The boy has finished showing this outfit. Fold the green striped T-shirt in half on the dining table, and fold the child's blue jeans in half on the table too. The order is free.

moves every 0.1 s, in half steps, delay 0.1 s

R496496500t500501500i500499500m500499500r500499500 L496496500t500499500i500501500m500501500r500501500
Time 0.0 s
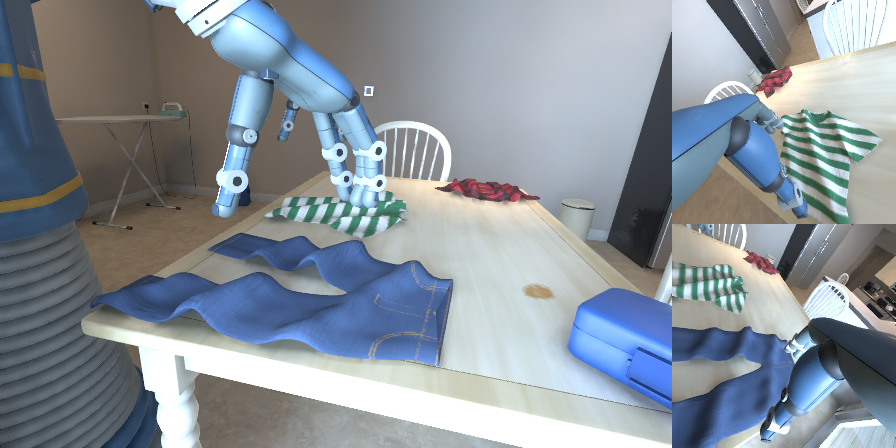C519 R484529368500600500586500552153t526483696i537667699m507668700r478668694e427361364 L482522515500600500414500448154t526517696i537333699m507332700r478331694e368394542

R504496500500498500500t500509502i500491501m500491500r500491500 L488496482500506500500t500491502i500509501m500509500r500509500
R514496498500496500500t500511502i500488501m500488500r500488500 L476498456500514498500t500489502i500512501m500512500r500512500
R524498496500492500500t500516501i500486501m500488500r500488500 L459500424502524496500t500484501i500514501m500512500r500512500
R530498494500488498500t500512500i500488500m500488500r500488500 L451500402504532496500i500512500m500512500r500512500
R536498494500486498500t500509500i500489500m500488500r500488500 L445502390504538498500t500491499i500512500m500512500r500512500
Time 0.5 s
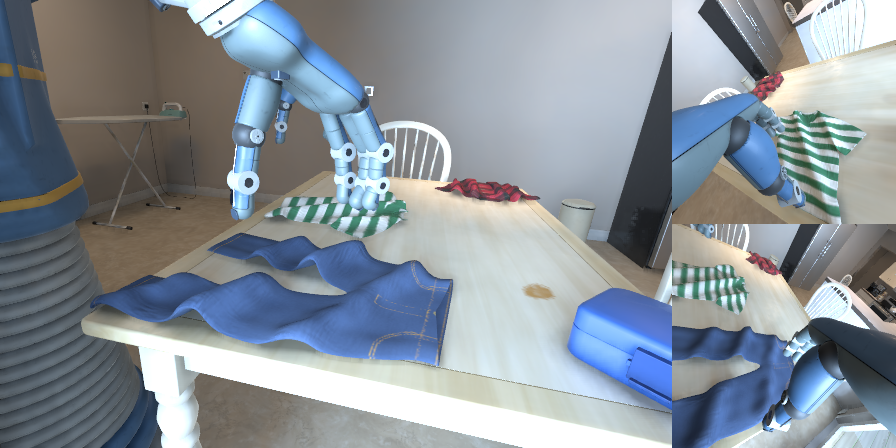C519 R489530368499600500583501556125t527500698i537650700m507653700r478653694e428363361 L476522503502600501408502460125t527500698i537350700m507347699r478347694e367390539

R536500496502486498500t500511500i500489500m500488500r500488500 L443504392502540498500t500490500i500511500m500512500r500512500
R536502496502488498500t500511500i500489500m500488500r500488500 L445508396502542498500t500488500i500512500m500512500r500512500
R532502496500488498500t500510500i500489500m500488500r500488500 L447510400500542498500t500488500i500511500m500512500r500512500
R532502496500486498500t500509500i500489500m500488500r500488500 L449510402500542500500t500490500i500511500m500512500r500512500e510512494
R530502498500486498500t500509500i500488500m500488500r500488500 L449510408502542500500t500490500i500512500m500512500r500512500e510514498
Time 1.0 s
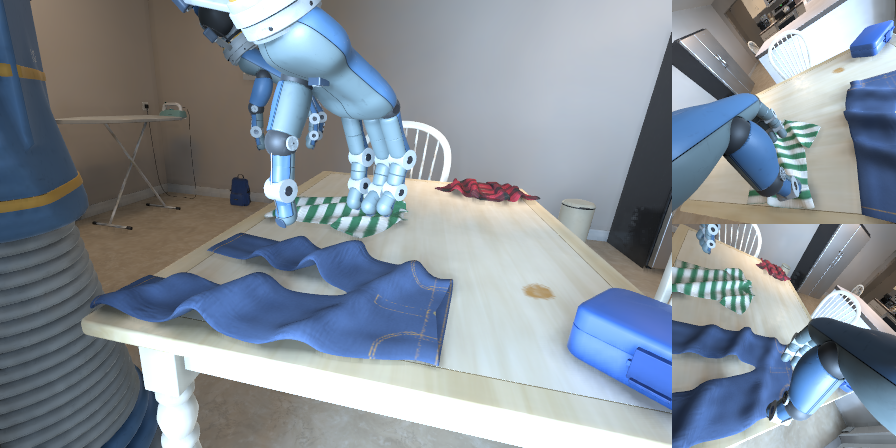C519 R497531366499600500576500565092t527514698i537632700m507633700r478633694e432367357 L465524479506600503400506493091t527484698i537368700m507367700r478366694e367388536

R530504496502486498500t500509500i500488500m500488500r500488500 L451512410502542498500t500490500i500512500m500512500r500512500e512518496
R528504496502486496500t500509500i500488500m500488500r500488500 L451512410500542498500t500491500i500512500m500512500r500512500e514518492
R530504496500486496500t500509500i500488500m500488500r500488500 L453514414500542498500t500491500i500512500m500512500r500512500e516520492
R528504496500488498500t500510500i500489500m500488500r500488500 L455512416500542498500t500491500i500511500m500512500r500512500e516520490
R528506496500488498500t500510500i500494500m500495500r500495500 L455514418500542498500t500490500i500506500m500505500r500505500e518522488
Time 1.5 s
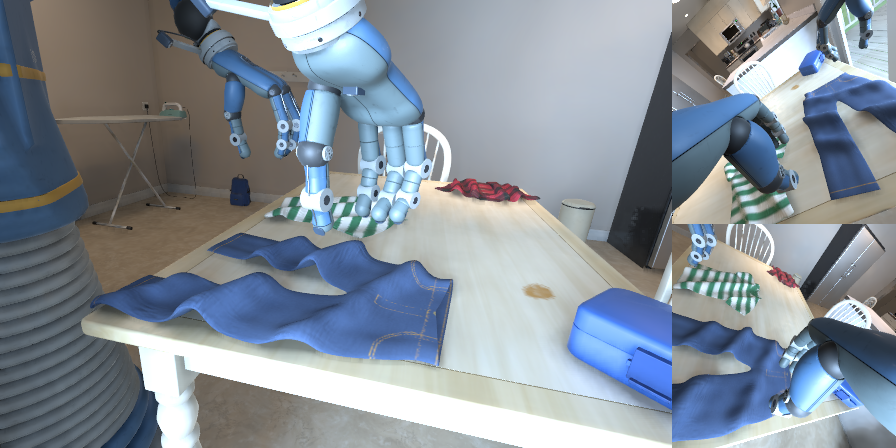C519 R505533365500600501567499574059t527529698i537613700m507614700r478614694e437373357 L455527458510599503404508527057t527470698i537388700m507386700r478386694e369390535

R526508496500486498500t500511500i500496500m500495500r500496500 L455514420502542498500t500490500i500503500m500505500r500504500e520526484
R526508496500486498500t500503499i500496499 L457514420502544496500t500497499i500504499e520524482
R526508496500486498500t501512497i500491498m500494499 L459514420500544496500t501488497i500509498m500506499e520524478
R526508496500486498500t500503499i500498499m500499499 L459516424500542496500t500498500i500502500m500501500e520520474
R524508498502486498500t500513498i500496499m500497499 L459516426500542498500t500489498i500504499m500502499e522524472
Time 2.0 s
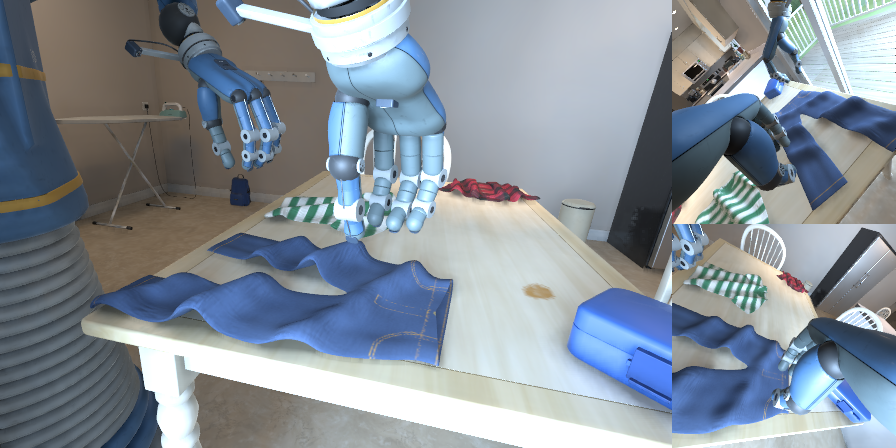C519 R512536364500600501558499581037t527543696i537604698m507607699r478610694e442380358 L446531439513599501420510559036t527457696i537396699m507393699r478389694e372394531

R524510498502486498500t499498501i500505501m500502500 L459518426502542496500t499503501i500494501m500498500
R524512496500488498500t500502500i500500501m500499500 L461518428502542496500t499503501
R524512496500488498500t500494502i500505501m500502501 L461520428502542496500i500495501
R522512496500486498500t500496501 L463518430500542496500
R522512498500486498500 L463520430500542496500
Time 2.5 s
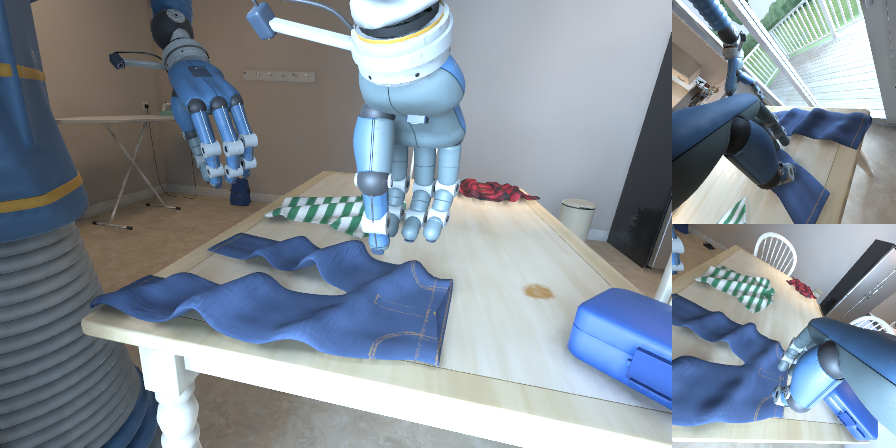C519 R518539363500600502548498588041t527541698i537609699m507609699r478610694e447388358 L437536421516599499445510583043t526460698i537391700m507391699r478389694e376398523

R522514498500486498500m500501500 L465520432500540496500
R524514498500486496500 L463522432502540496500
R522516496500486498500 L465524434502540496500
R522518496502488498500 L465526434502542496500
R520520496500488498500 L465526436500542496500
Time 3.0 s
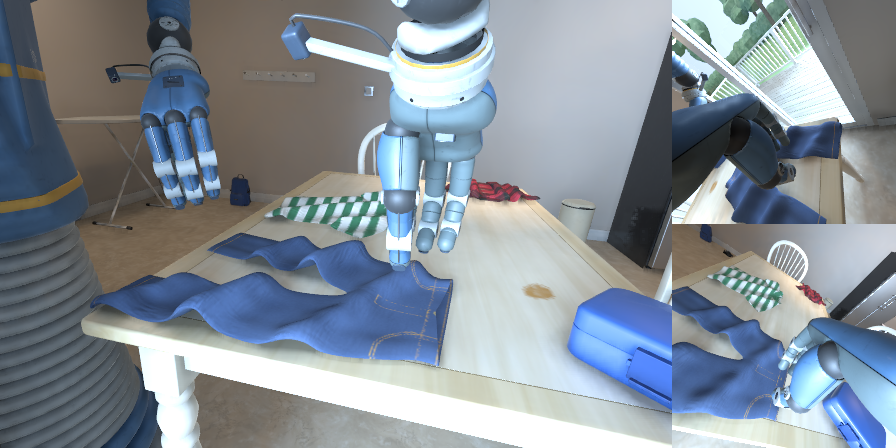C519 R524544362500600502537498593043t526540698i537610699m507609699r478610694e452397358 L430542405518598496477509597043t526460698i537391700m507391699r478389694e380402511

R516518498500490498500 L472522446500534496500
R510512500500492498500e516544490 L480514464500524498500
R504506500500494498500 L486508476500516498500e512528480
R502504500500496498500 L488506482498512498500e512534494
R504504500500496498500 L486508482498512498500e514542502
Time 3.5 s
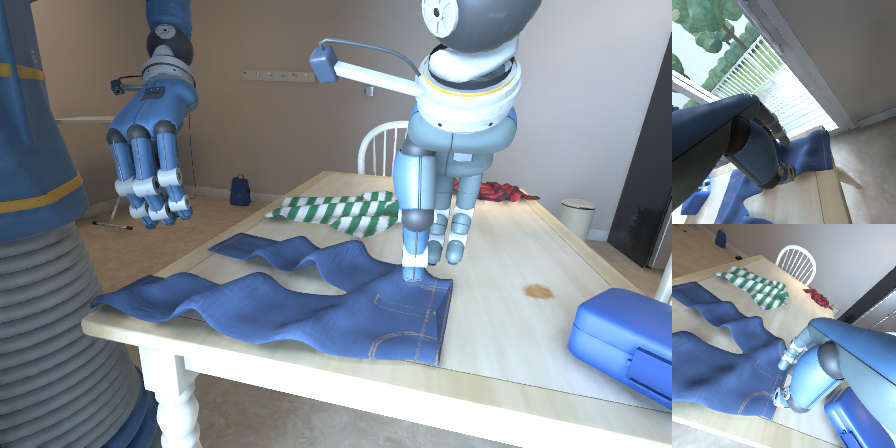C519 R527548362500600502531498595043t526540698i537610699m507609699r478610694e455403357 L425546396518598493497508600043t526460698i537391700m507391699r478389694e383407504

R504506500500496498500 L488508482500512498500e514544502
R506506500500496498500 L488508480500514498500e514546504
R506512500500494498500 L484516474502518498500e518564504
R508518500502492500500 L480524466502524498500e522588508
R512524498502492500500 L480530462502526496500e524608508
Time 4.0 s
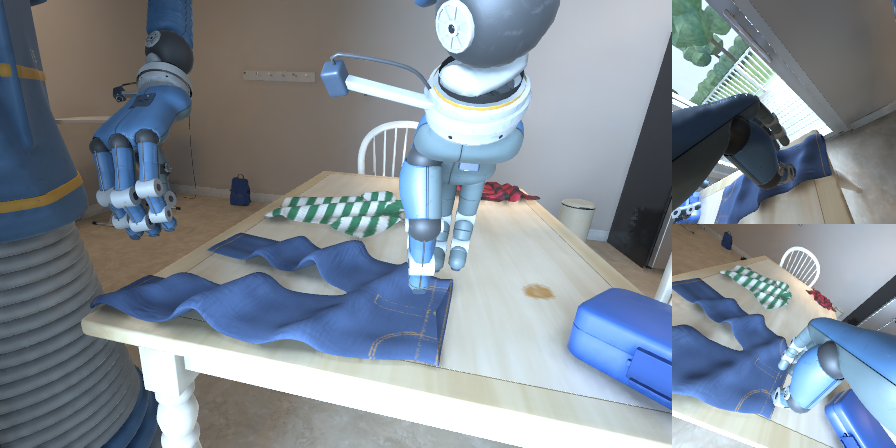C519 R529551362501600503526497596043t526540698i537610699m507609699r478610694e457409356 L422550390518598491511507599043t526460698i537391700m507391699r478389694e386417505

R514534496500492500500 L478542458500524496500e522626508
R512544498500494498500 L478548460500518498500e516630510
R508548500 L482552468498510498500e510620508
R502542500 L490544480e506596504
R498524502 L492526492e504562506
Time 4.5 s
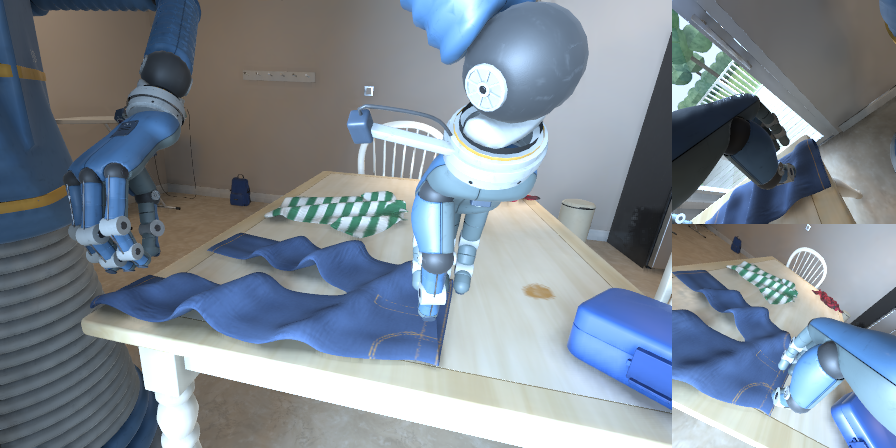C519 R533562361500600503522497598043t526540698i537610699m507609699r478610694e460421356 L419561381518598490524506597043t526460698i537391700m507391699r478389694e389440506

Le500540504
L496496502
hold
hold
R498496500
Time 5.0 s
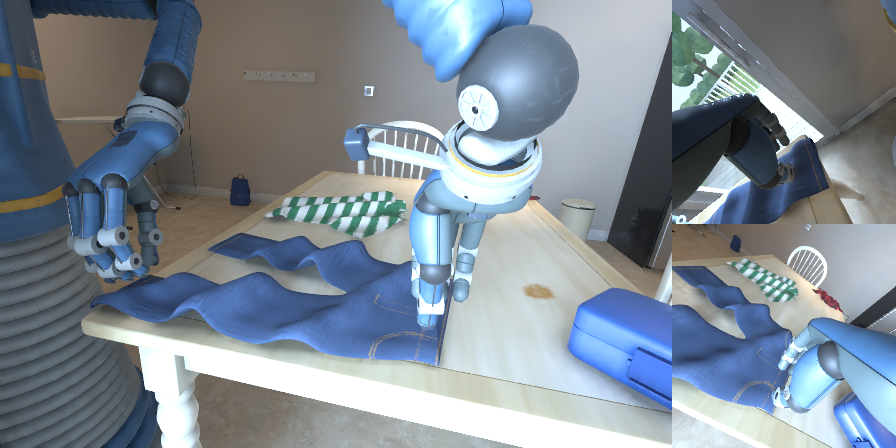C519 R533563361501600503522497597043t526540698i537610699m507609699r478610694e460422355 L418563381518598489524507597043t526460698i537391700m507391699r478389694e389442507

hold
R496492500 L494494500
R494490502 L494492500
hold
L496496500
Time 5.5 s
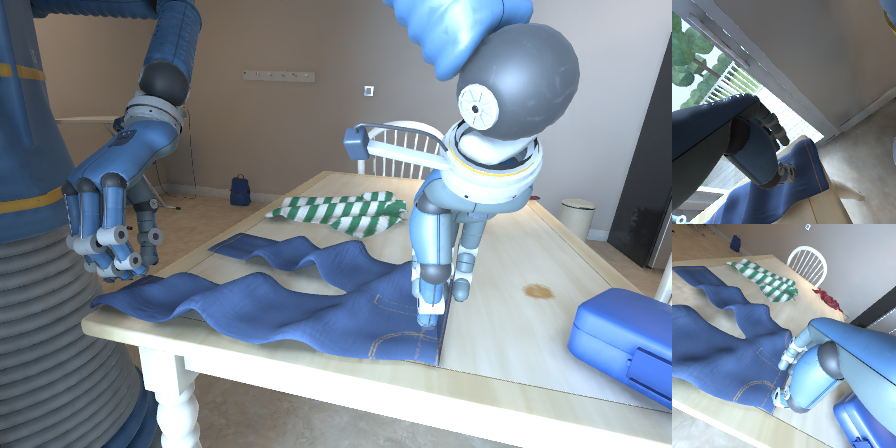C519 R532563361501600503522497597043t526540698i537610699m507609699r478610694e460421355 L418562381519598489524507597043t526460698i537391700m507391699r478389694e389442507

hold
R498496500
hold
R488498500 L488500500500502500500
R474506500 L476508502500506500500
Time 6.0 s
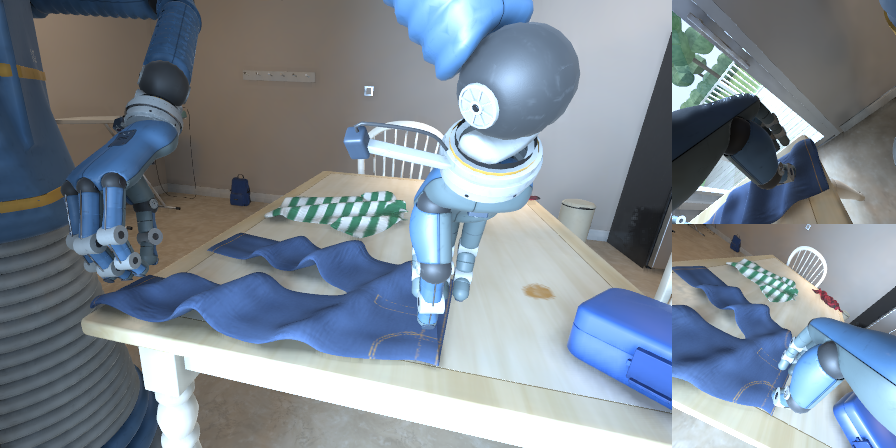C519 R532563361501600503522497597043t526540698i537610699m507609699r478610694e460421355 L418562381518598489524507597043t526460698i537391700m507391699r478389694e389442507

R468518500 L468520502500512500500
R470532500 L474534502500514500500
R482540500 L484540502500510500500
R490540498 L492540502
R494532500 L496532500
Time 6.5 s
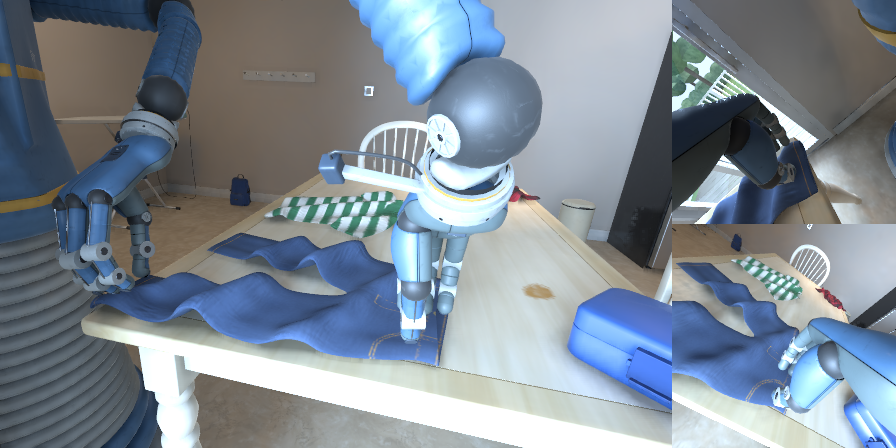C519 R528571361501600503522497597043t526540698i537610699m507609699r478610694e460424355 L413570381517598487532507594043t526460698i537391700m507391699r478389694e389451508

R494522500 L496524500
R496512502 L496516502
L496506502
hold
R496502500 Lt502501500
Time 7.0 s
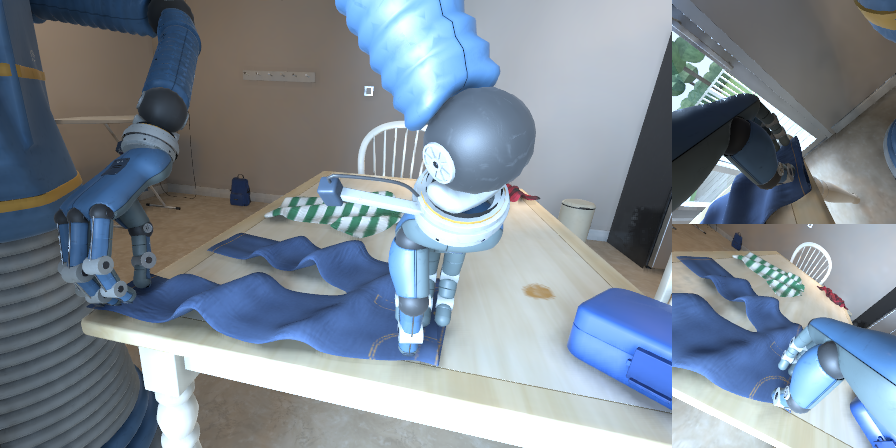C519 R527574361501600503522497597043t527540698i537609699m507609699r478610694e461427355 L413574381517598488532506595042t525459698i537391700m507391699r478389694e389453507

hold
Lt503501501
Rt500504500i500498500m500499500r500495500 L498502500498502500500t502496500i500503500r500506500
Rt501517497i500491498m500496499 Lt503484497i500509498m500504499
Rt502529492i500485496m500492497 Lt504472493i500516496m500508498
Rt503531491i500483496m500490497r500497500 L496502500496500500500t504470491i500516495m500509497r500503500
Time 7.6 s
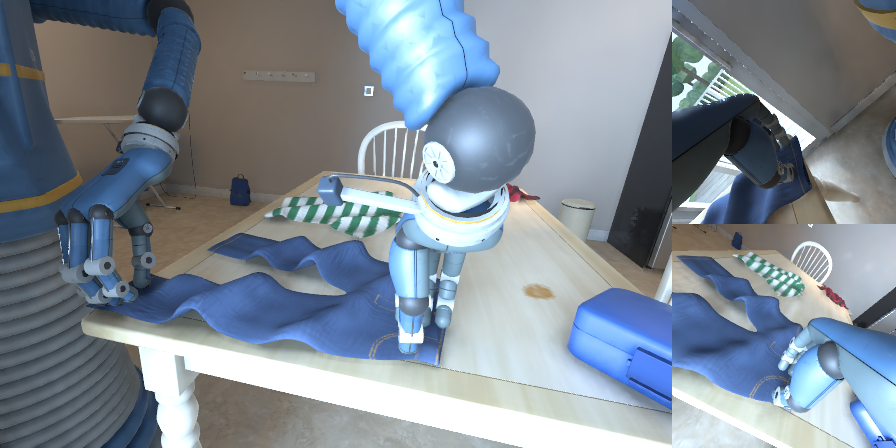C519 R528574361501600503522497597030t527549697i537604698m507607699r478606694e461428355 L413574381518598488533506594030t526451696i537396699m507393699r478395694e389454507

R496498500502500500500i500488497m500491498r500496500 Li500512497m500508498r500503500
Ri500492499r500496500 L496498502496500500500t501489496i500508498m500506499r500504500
R494496500502500500500t501510497i500492498m500495500r500496500 L496498502496500502500i500508499r500504500
Rt501511497i499490498m500494500r500496500 L498498502t501490497i499509498m500504500r500504500
Rt501512496i499490497m500494499r500496500 L498498502496500502500t501489497i499510498m500504500r500504500
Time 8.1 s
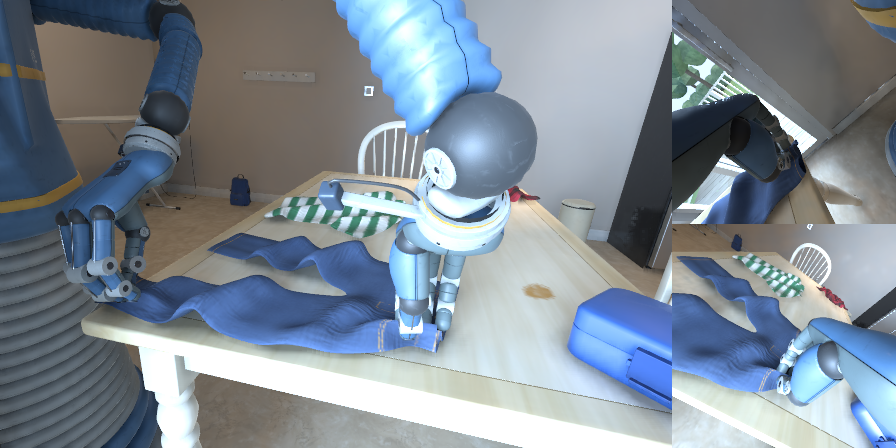C519 R527574361501600504522496597003t529567692i537595697m507598697r478601694e461428354 L413574381517598485533509594002t528432691i537406697m507403697r478400694e388457509

R496498498502500500500t501513496i500488497m500493499r500496500 L498498502t501488496i500511497m500505499r500504500
Rt501514495i500487496m500493498r500496500 L498500502496498500500t502487496i500512497m500505499r500503500
Rt501515495 Lt502486495i500513496m500505499r500503500
R496498498500500498500t501516494i499486496m501493498r500497500 L498500502498500500500t501485495m500505499
Rm501493498 Li499514496m500505499r500502500
